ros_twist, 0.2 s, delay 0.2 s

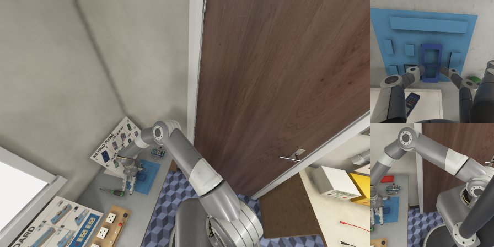R 423 501 50, 0 0 -100, -95 30 0, 36, tips 0 -31 176, 30 125 157, 0 28 178, -30 122 159. Base. Camera 21 153 999, 70 -3 -71, -5 -100 0

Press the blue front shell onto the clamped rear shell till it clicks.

twist: {linear: {x: -0.002, y: 0.000, z: -0.019}, angular: {x: 0.00, y: 0.00, z: 0.00}}
gripper: {position: 0.036}
thumb: {thumb_x: 0.000, thumb_y: 0.000, thumb_z: 0.000}
index: {index_x: 0.000, index_y: 0.000, index_z: 0.000}
middle: {middle_x: 0.000, middle_y: 0.000, middle_z: 0.000}
ring: {ring_x: 0.000, ring_y: 0.000, ring_z: 0.000}
cmd_vel: {linear: {x: 0.000, y: 0.000}, angular: {z: 0.00}}
